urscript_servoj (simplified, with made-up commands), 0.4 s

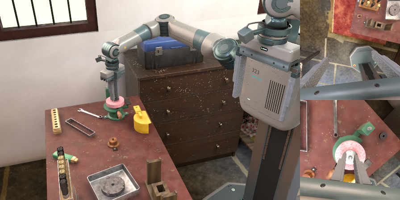R joints 48 95 -56 99 -88 81 -98, 413 -671 121, 0 0 -100, -97 -23 0, 21. L joints 150 33 -117 92 -42 99 -129, 501 202 546, 0 0 -100, 0 -100 0, 128. Torso joints 658. Base. Camera 1123 571 972, -51 -68 -52, -79 61 -1
right: servoj([0.8307, 1.6559, -0.9809, 1.7362, -1.5385, 1.4101, -1.7038])
right: rq_move(213)
left: servoj([2.6093, 0.5697, -2.0453, 1.6094, -0.7366, 1.7241, -2.2488])
left: rq_move(0)
set_torso([0.658])
set_base([0.000, 0.000, 0.0000])

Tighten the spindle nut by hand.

right: servoj([0.8150, 1.6555, -0.9666, 1.7354, -1.5351, 1.4111, -2.3326])
right: rq_move(254)
set_base([0.000, 0.000, 0.0003])
